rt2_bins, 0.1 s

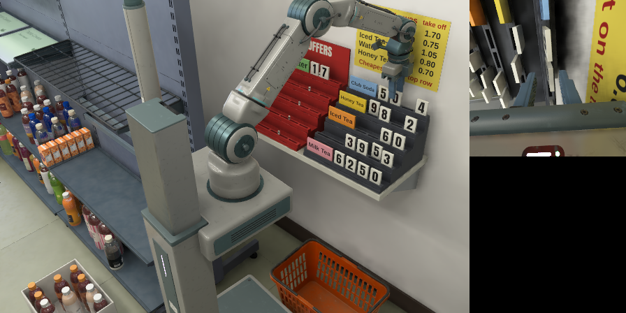R 691 -66 227, 10 0 -100, 99 8 10, 33. Base. Camera -551 -884 1016, 46 67 -58, 79 -61 -7

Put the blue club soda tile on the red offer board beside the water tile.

0 128 128 128 128 128 128 255 128 128 128
